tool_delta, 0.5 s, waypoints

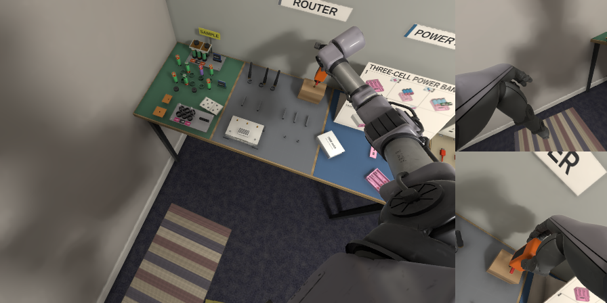R 393 698 653, 0 100 0, 36 0 93, 36, tips 15 22 124, 23 73 125, 5 73 125, -13 73 122, -33 68 110. L -244 691 -223, 1 96 29, 92 11 -37, 96, tips 15 12 123, 26 -105 124, 5 -106 125, -16 -106 122, -40 -102 103. Base. Camera 909, 0 93 36, 100 0 0

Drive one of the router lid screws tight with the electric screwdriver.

R533461425501501493485t503534488i498479494m500489497r500493499l500500500 L501500500 B500500500
